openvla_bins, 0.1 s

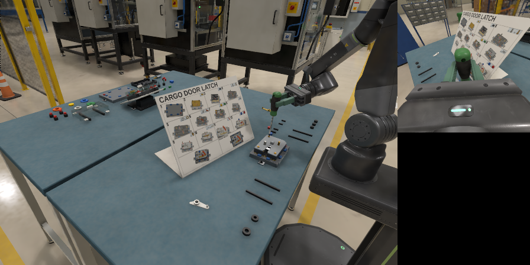R 308 -121 883, -94 34 -10, -26 -50 83, 32. Base. Camera 553, 2 -86 -52

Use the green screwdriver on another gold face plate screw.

128 127 127 128 127 127 0 128 128 128
